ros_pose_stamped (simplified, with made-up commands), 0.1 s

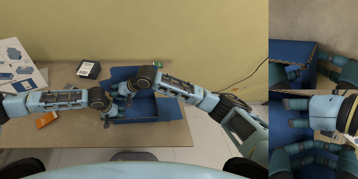R 414 86 109, 11 58 -81, -5 82 58, 0, tips 19 -5 109, 19 7 110, -19 8 109, -19 -6 109. L 342 101 7, 1 -19 -98, -5 98 -19, 12, tips 19 14 107, 19 -14 108, -19 -14 108, -19 14 108. Base. Head 0 56. Camera 124 0 601, 56 0 -83, 0 -100 0
right_pose: {position: {x: 0.4144, y: 0.0859, z: 0.1088}, orientation: {x: -0.007, y: 0.951, z: 0.304, w: 0.060}}
right_gripper: {position: 0.0000}
right_thumb: {thumb_x: 0.0185, thumb_y: -0.0054, thumb_z: 0.1095}
right_index: {index_x: 0.0186, index_y: 0.0074, index_z: 0.1097}
right_middle: {middle_x: -0.0186, middle_y: 0.0081, middle_z: 0.1087}
right_ring: {ring_x: -0.0186, ring_y: -0.0061, ring_z: 0.1093}
left_pose: {position: {x: 0.3423, y: 0.1013, z: 0.0070}, orientation: {x: -0.027, y: 0.995, z: -0.098, w: 0.002}}
left_gripper: {position: 0.0120}
left_thumb: {thumb_x: 0.0186, thumb_y: 0.0140, thumb_z: 0.1073}
left_index: {index_x: 0.0186, index_y: -0.0142, index_z: 0.1082}
left_middle: {middle_x: -0.0186, middle_y: -0.0141, middle_z: 0.1082}
left_ring: {ring_x: -0.0186, ring_y: 0.0141, ring_z: 0.1079}
base: {forward: 0.0000, left: 0.0000, turn_left: 0.000}
head: {pan: -0.002, tilt: 0.976}

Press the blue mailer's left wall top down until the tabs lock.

right_pose: {position: {x: 0.4139, y: 0.1050, z: 0.1063}, orientation: {x: -0.003, y: 0.943, z: 0.328, w: 0.064}}
right_thumb: {thumb_x: 0.0185, thumb_y: -0.0036, thumb_z: 0.1088}
right_index: {index_x: 0.0186, index_y: 0.0054, index_z: 0.1077}
right_middle: {middle_x: -0.0186, middle_y: 0.0071, middle_z: 0.1077}
right_ring: {ring_x: -0.0186, ring_y: -0.0049, ring_z: 0.1091}
left_pose: {position: {x: 0.3422, y: 0.1016, z: 0.0062}, orientation: {x: -0.027, y: 0.995, z: -0.099, w: 0.002}}
left_gripper: {position: 0.0103}
left_thumb: {thumb_x: 0.0186, thumb_y: 0.0142, thumb_z: 0.1071}
left_index: {index_x: 0.0186, index_y: -0.0130, index_z: 0.1078}
left_middle: {middle_x: -0.0186, middle_y: -0.0129, middle_z: 0.1078}
left_ring: {ring_x: -0.0186, ring_y: 0.0131, ring_z: 0.1067}
